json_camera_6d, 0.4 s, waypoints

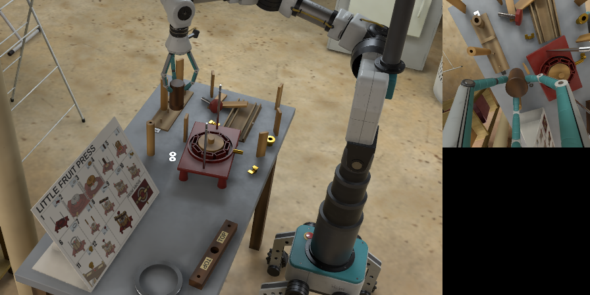R -150 -209 1978, -8 75 66, 33 65 -69, 44, tips 0 -27 199, 25 15 199, -25 14 199. Base. Camera 1378, 7 -75 -66
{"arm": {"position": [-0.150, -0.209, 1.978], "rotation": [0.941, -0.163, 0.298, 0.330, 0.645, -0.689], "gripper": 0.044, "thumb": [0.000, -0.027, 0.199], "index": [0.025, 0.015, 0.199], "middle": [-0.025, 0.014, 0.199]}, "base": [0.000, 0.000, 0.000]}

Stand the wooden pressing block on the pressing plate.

{"arm": {"position": [-0.039, -0.132, 1.902], "rotation": [0.944, -0.162, 0.288, 0.323, 0.639, -0.699], "gripper": 0.030, "thumb": [0.000, -0.016, 0.196], "index": [0.008, 0.004, 0.195], "middle": [-0.009, 0.006, 0.194]}, "base": [0.000, 0.000, 0.000]}
